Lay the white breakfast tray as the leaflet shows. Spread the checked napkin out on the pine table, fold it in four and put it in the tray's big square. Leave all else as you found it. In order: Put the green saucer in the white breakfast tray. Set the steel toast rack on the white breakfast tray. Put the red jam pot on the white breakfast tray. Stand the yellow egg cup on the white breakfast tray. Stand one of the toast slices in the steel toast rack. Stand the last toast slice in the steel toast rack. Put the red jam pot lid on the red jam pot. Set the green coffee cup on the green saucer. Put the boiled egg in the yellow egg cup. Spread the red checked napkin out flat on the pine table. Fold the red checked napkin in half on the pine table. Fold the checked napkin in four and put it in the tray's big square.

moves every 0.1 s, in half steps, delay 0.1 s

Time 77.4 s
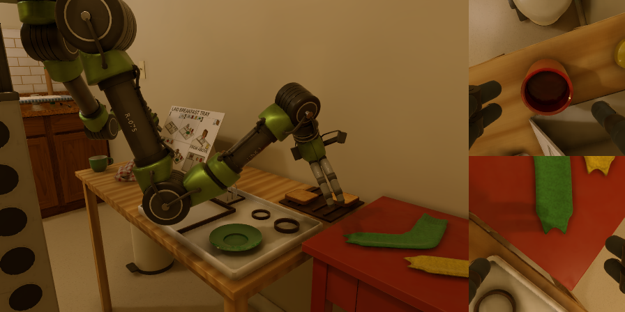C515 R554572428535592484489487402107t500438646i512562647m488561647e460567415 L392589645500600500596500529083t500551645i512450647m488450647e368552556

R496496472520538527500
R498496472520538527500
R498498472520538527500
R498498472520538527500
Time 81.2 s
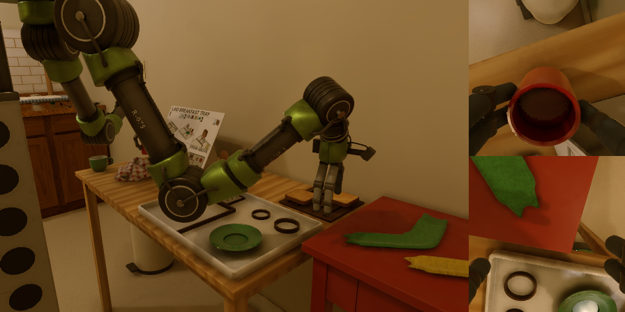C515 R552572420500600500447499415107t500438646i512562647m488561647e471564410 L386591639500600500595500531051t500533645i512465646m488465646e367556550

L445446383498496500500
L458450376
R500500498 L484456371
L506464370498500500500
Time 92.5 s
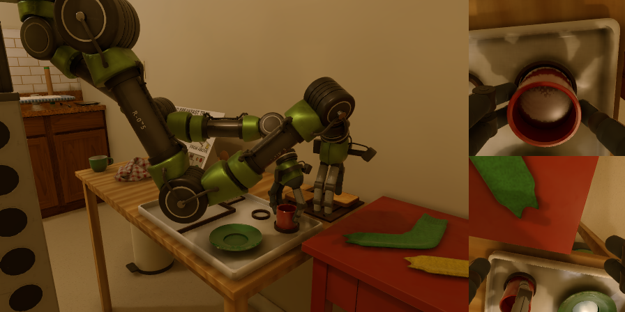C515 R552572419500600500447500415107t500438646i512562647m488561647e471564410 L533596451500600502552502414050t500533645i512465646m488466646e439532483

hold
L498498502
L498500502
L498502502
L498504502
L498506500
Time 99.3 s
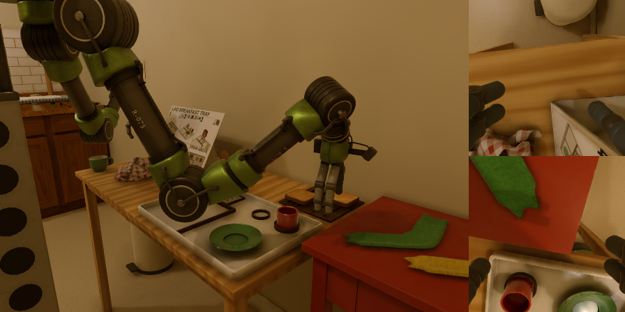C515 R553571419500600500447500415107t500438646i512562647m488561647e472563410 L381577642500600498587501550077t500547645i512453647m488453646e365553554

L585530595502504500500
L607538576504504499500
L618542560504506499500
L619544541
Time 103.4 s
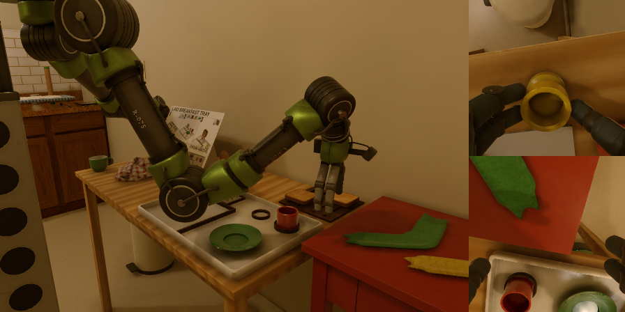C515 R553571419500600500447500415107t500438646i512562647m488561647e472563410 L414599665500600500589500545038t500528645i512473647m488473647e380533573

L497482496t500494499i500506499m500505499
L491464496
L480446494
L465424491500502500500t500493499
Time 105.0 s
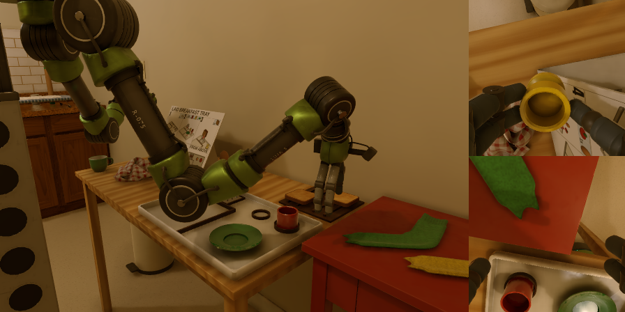C515 R553571419500600500447499415107t500438646i512562647m488561647e472563410 L395563629500600501591499541037t500527645i512473647m488473646e370555552

L568482374498510500500
L577488378498510500500
L584490379498510500500
L586494382498510498500
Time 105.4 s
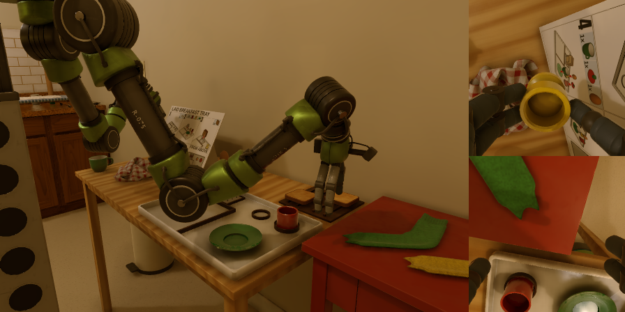C515 R553572419500600500447499415107t500438646i512562647m488561647e472563410 L405560609500600501593500536036t500527645i512473647m488473646e373561541

L586494382498512498500
L586496382498514498500
L584498383498514500500
L584500383498514500500
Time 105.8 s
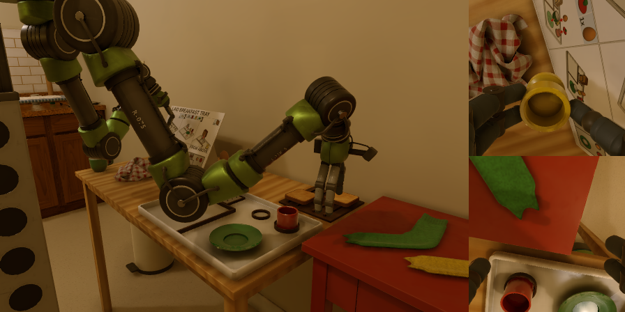C515 R553572419500600500447499415107t500438646i512562647m488561647e472563410 L419560590500600500595500530036t500527645i512473647m488473646e377565531

L582502383500516500500
L580504382500516498500
L578506380500518498500
L577506378498518498500
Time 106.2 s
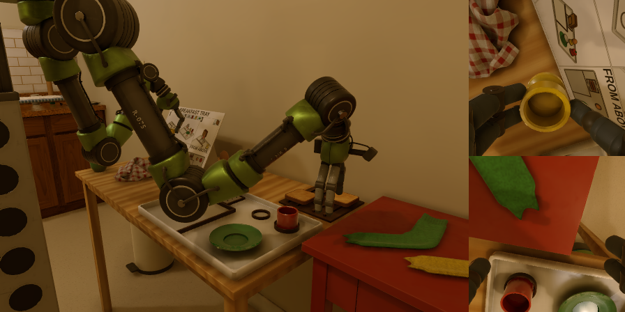C515 R553572419500600500447499415107t500438646i512562647m488561647e472563410 L432560572499600501598500522036t500527645i512473647m488473646e380567521

L575508377498518498500
L573510377498520498500
L573514377500520498500
L573516377500522498500
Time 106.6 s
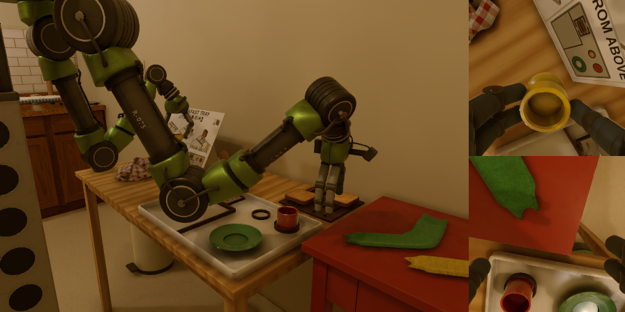C515 R553572419500600500447499415107t500438646i512562647m488561647e472563410 L445562552500600500599500512036t500527645i512473647m488473646e381569513

L571518377500522500500
L571520379498524500500
L574522381498524498500
L576524382498526498500
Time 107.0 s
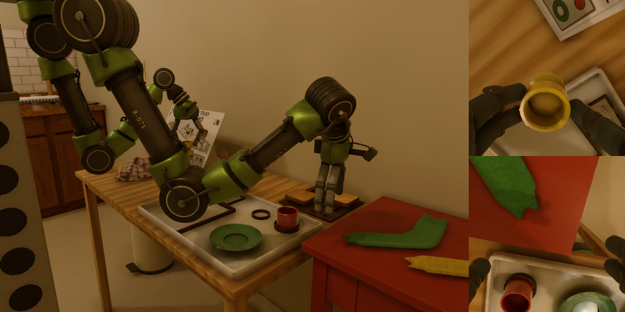C515 R553572419500600500447500415107t500438646i512562647m488561647e472563410 L456565532499600501600501499036t500527645i512473647m488473646e382569507

L578526384500526498500
L581528386500528498500
L584530389500528498500
L586532393498530498500
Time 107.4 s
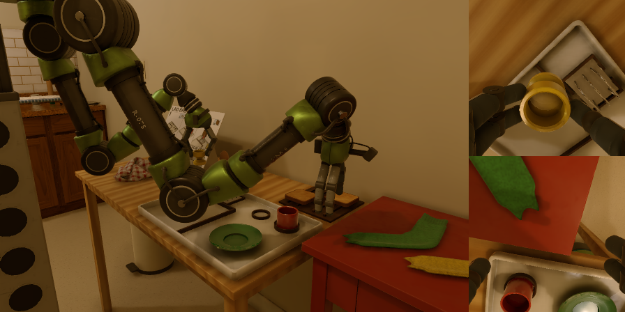C515 R553572419500600500447500415107t500438646i512562647m488561647e472563410 L469569513499600501599501485036t500527645i512473647m488473646e386569504

L589534396498530498500
L594536399498530498500
L597536403500532498500
L602536408500532498500
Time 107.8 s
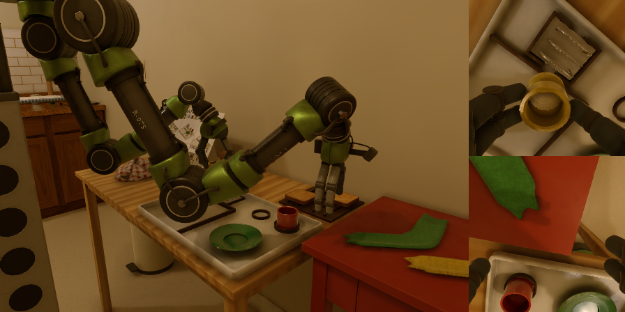C515 R553572419500600500447500415107t500438646i512562647m488561647e472563410 L483575497499600500595501469036t500527645i512473647m488473646e393567500

L602538412500534498500
L608538417498534498500
L606540421498534498500
L600540429500532498500
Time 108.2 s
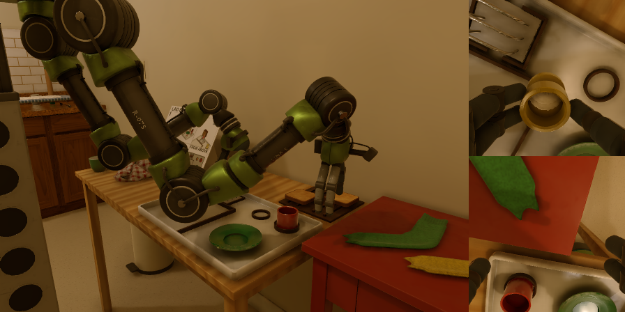C515 R553572419500600500447500415107t500438646i512562647m488561647e472563410 L500581482499600500588501452036t500527645i512473647m488473646e405562496

L588542439500528498500
L568542453500522498500
L549540470498516498500
L527532484
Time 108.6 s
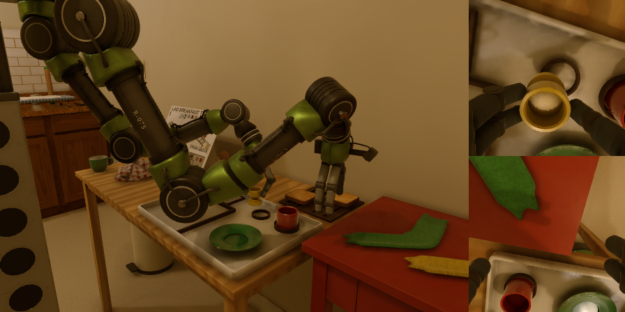C515 R553572419500600500447500415107t500438646i512562647m488561647e472563410 L514588472499600501579501439036t500527645i512473647m488473646e416555493

L511524494
L502514500
hold
hold
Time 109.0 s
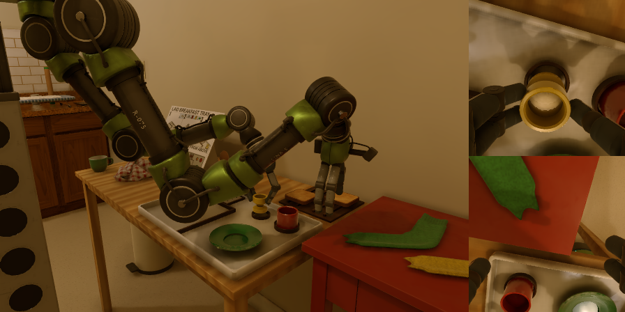C515 R553572419500600500447500415107t500438646i512562647m488561647e472563410 L516593470499600500578500437036t500527645i512473647m488473646e418554492

hold
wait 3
L496498503
hold
hold
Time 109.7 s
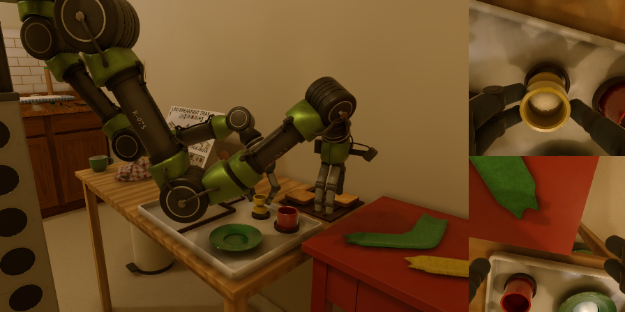C515 R553572419500600500447500415107t500438646i512562647m488561647e472563410 L516593470500600500578500437036t500527645i512473647m488473646e418554492

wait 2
L500500500502500498500
L502502500504500497500
L502506500
L500508500
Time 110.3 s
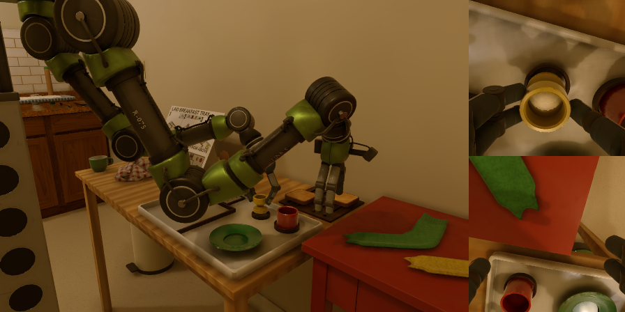C515 R553572419500600500447500415107t500438646i512562647m488561647e472563410 L516593471500600500578500437036t500527645i512473647m488473646e418554492

L498510500
L498510500
L498512500
L498512500
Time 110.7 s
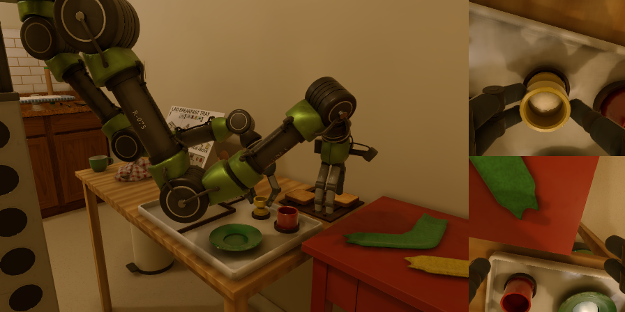C515 R553572419500600500447500415107t500438646i512562647m488561647e472563410 L517595471501600501578500437036t500527645i512473647m488473646e418554492

L498512500
L496510501
hold
hold
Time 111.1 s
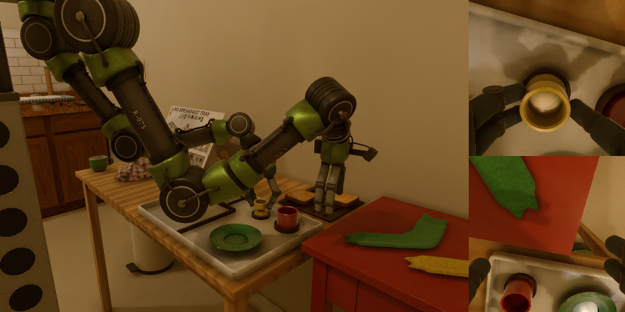C515 R553572419500600500447500415107t500438646i512562647m488561647e472563410 L517597471501600501578500437036t500527645i512473647m488473646e418554492

hold
R502500512502502500500 Lt500496499i500504499m500503499
R508504527502504502500 Lt500499500i500500501m500500501
R519512551503506504500 Lt500501500i500498500m500498500
R528520576503508505500 Lt500503500i500497500m500497500
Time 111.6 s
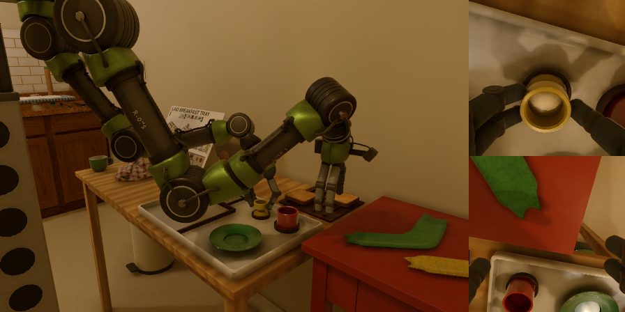C515 R553572420499600500447500415107t500438646i512562647m488561647e472563410 L517597471501600501578500437038t500528645i512473647m488473646e418554492

R537526601506512507500 L498498500t500504500i500496500m500496500
R544530618506514507500 L498492500t500508500i500492500m500492500
R548534627507514507500 L498480500t500511500i500490500m500490500
R550536633507516507500 L496466501
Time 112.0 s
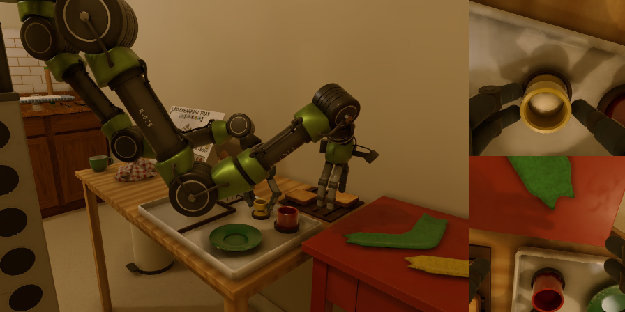C515 R559576434496600503442500419107t500438646i512562647m488561647e476562415 L517597471501600501578500437047t500532645i512468647m488468647e418554492

R550536633507516507500 L489450508500498500500m500495500
R550536635507516507500 L479438519500494500500
R550536635507516507500 L463432538500490500500
R550536635509516506500 L446430556500484500500
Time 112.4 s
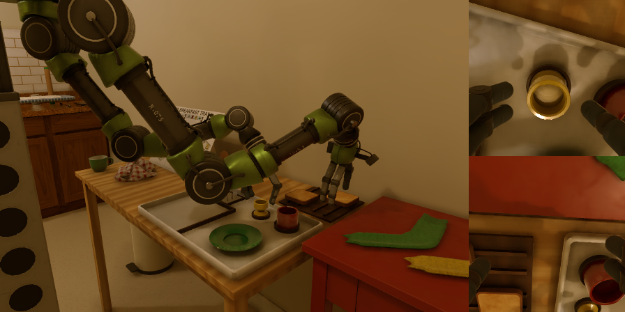C515 R568582455491599507435499424107t500438646i512562647m488561647e482558423 L516591472501600501578500438063t500541645i512461647m488461647e418554492

R550536635509516506500 L430434576500478500500
R549536631509516506500 L418438588500474500500
R545532621509514506500 L409446596500472502500
R540528608507512505500 L404452601500472502500
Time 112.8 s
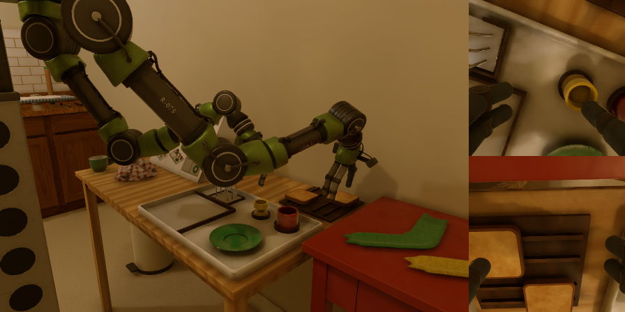C515 R577588476487598512429499430107t500438646i512562647m488561647e490551431 L507580482501600501584500446063t500541645i512460647m488461647e411559496

R531520583507510503500 L403458604500470502500
R522514559504508501500 L401462606500470502500
R511506533 L401466606500470502500
L401470606500470502500
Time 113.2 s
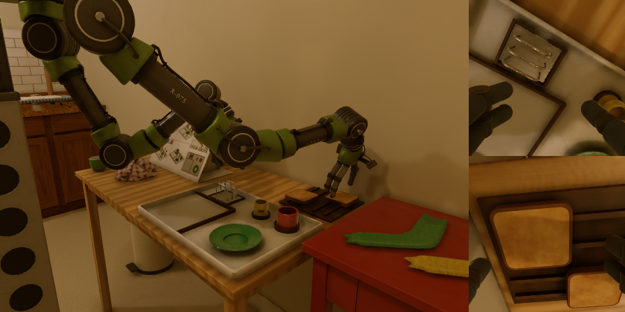C515 R583593492485598516425500434107t500438646i512562647m488561647e497542439 L492573499501600501592500460063t500541645i512460647m488461647e402563501

L399474606500470500500
L399478606500470500500
R498498500 L400482608500470502500
L400488608500470502500
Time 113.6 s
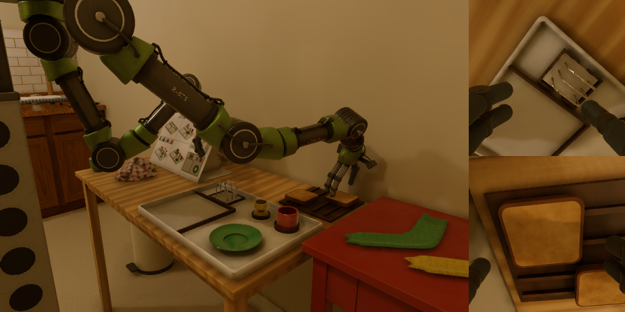C515 R583593493485597517424500435107t500438646i512562647m488561647e498541439 L477569516501600501597499476063t500541645i512460647m488461647e393567505

L400492608500468502500
L400496608500468502500
L399498606500468502500
L399502606500470500500
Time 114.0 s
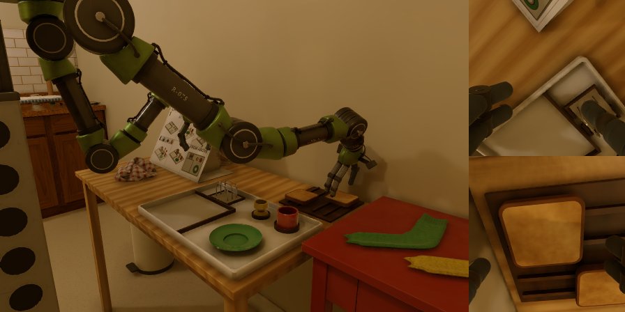C515 R584593494486597517424500435107t500438646i512562647m488561647e498541439 L462567533500600500600500493063t500541645i512460647m488461647e385569508

L399510606500470500500
L401516606500470500500
L409520596500472502500
L420520586502476502500
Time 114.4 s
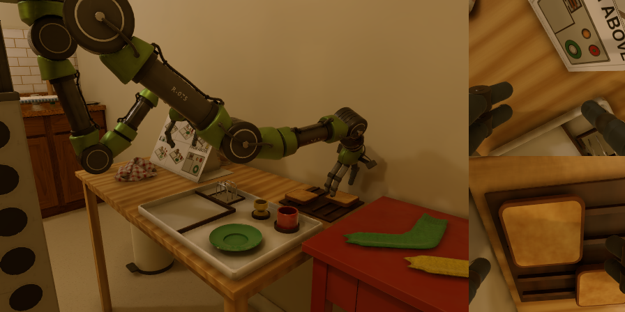C515 R583593494486597517424500435107t500438646i512562647m488561647e498541439 L446568551501600500600499510063t500541645i512460647m488461647e377570509

L438516566502482502500
L454512546502486502500
L473506526
L486504513
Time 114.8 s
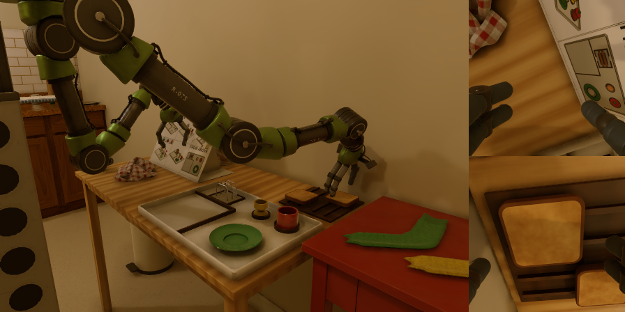C515 R583593494486598517424500435107t500438646i512562647m488561647e498541439 L436571563500600500598500521063t500541645i512460647m488461647e374570509

hold
L498500500500500500500
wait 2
R498506500
R498516500
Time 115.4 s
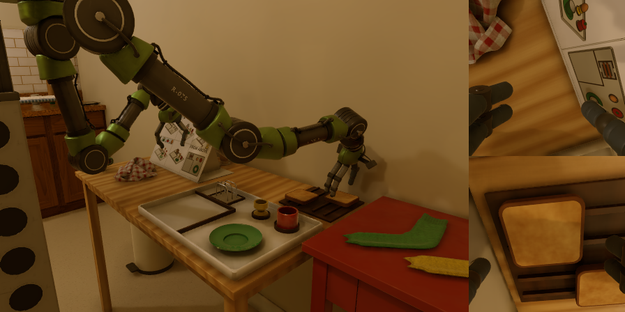C515 R583593494486598517424500435107t500438646i512562647m488561647e498541439 L434572565500600500597500523063t500541645i512460647m488461647e373570509

R498530500
R498540498500498500500
R498540498
R498532498
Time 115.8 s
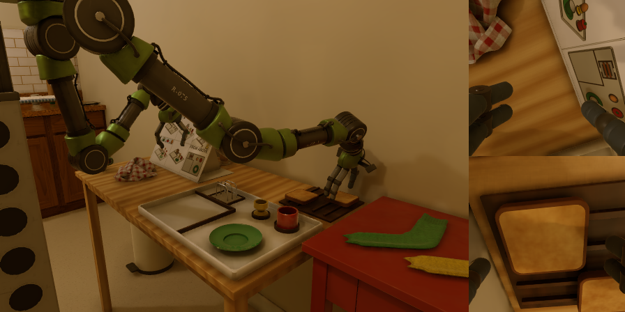C515 R584596494486598517424500435107t500438646i512562647m488561647e498541440 L434572564500600500597500523063t500541645i512460647m488461647e373570509

R498520498
hold
hold
hold
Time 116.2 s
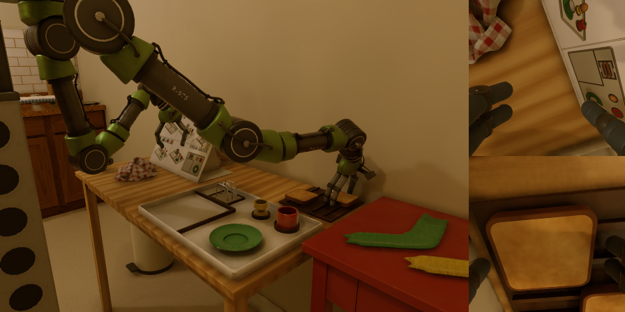C515 R583602494485597517425500434107t500438646i512562647m488561647e498541440 L434572564500600500597500523063t500541645i512460647m488461647e373570509

hold
Rt500504500i500496500m500495500
hold
Rt500504500m500495500
Rt500504500i500496500m500495500
